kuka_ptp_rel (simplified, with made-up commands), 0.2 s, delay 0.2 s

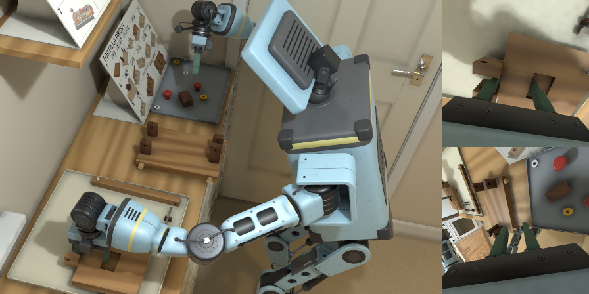R joints 88 55 -39 94 -75 102 36, 498 -298 202, -3 54 -84, 5 -84 -54, 31. L joints 96 39 -59 52 -114 96 -84, 633 425 50, 0 1 -100, -100 3 0, 64. Torso joints 430. Base. Camera 266 1234 1380, 5 -71 -71, -98 -17 10

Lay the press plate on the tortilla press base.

R: PTP_REL {A1 0.00, A2 0.03, A3 0.03, A4 0.08, A5 0.03, A6 0.00, A7 0.05}
L: PTP_REL {A1 -0.56, A2 1.23, A3 0.43, A4 2.54, A5 0.16, A6 -0.36, A7 1.05}
L: GRIP(49.0)
